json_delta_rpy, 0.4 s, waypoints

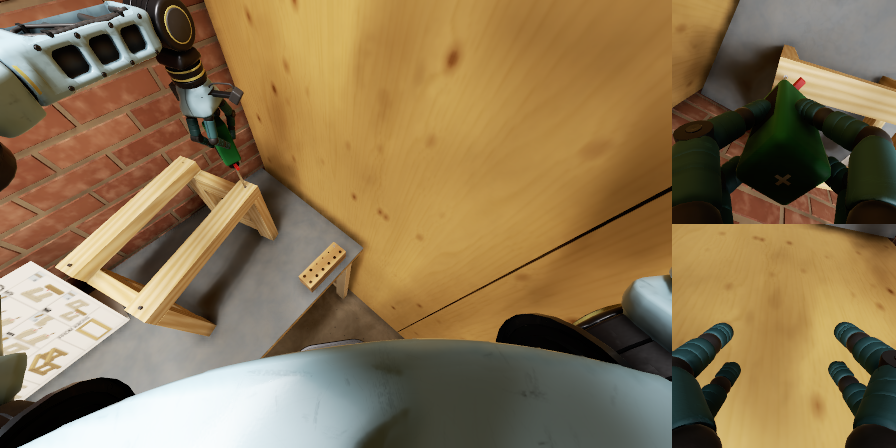R 441 -62 1558, 35 -28 -90, 64 77 1, 78, tips 19 -47 131, 19 47 131, -19 47 131, -19 -47 131. L 599 196 1232, 3 1 -100, -96 29 -2, 16, tips 20 15 128, 19 -17 129, -19 -16 129, -19 17 129. Base. Camera 116 -10 1597, 51 -7 -86, -13 -99 0

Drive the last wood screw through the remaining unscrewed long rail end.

{"right": {"position": {"x": 4.4, "y": 2.7, "z": -0.9}, "rotation": {"roll": 0.0, "pitch": 0.1, "yaw": 0.0}, "grip": 0.69, "thumb": {"thumb_x": 0.0, "thumb_y": 0.2, "thumb_z": 0.0}, "index": {"index_x": 0.0, "index_y": -0.4, "index_z": 0.0}, "middle": {"middle_x": 0.0, "middle_y": -0.1, "middle_z": 0.0}, "ring": {"ring_x": 0.0, "ring_y": -0.3, "ring_z": 0.0}}, "left": {"position": {"x": 3.4, "y": 2.4, "z": 15.3}, "rotation": {"roll": -0.2, "pitch": 0.4, "yaw": -1.2}, "grip": 0.01, "thumb": {"thumb_x": -2.3, "thumb_y": -34.3, "thumb_z": -24.1}, "index": {"index_x": 0.0, "index_y": 49.4, "index_z": -47.1}, "middle": {"middle_x": 0.0, "middle_y": 48.8, "middle_z": -46.9}, "ring": {"ring_x": 0.0, "ring_y": -49.8, "ring_z": -47.0}}, "base": {"forward": 0.0, "left": -0.1, "turn_left": 0.0}}
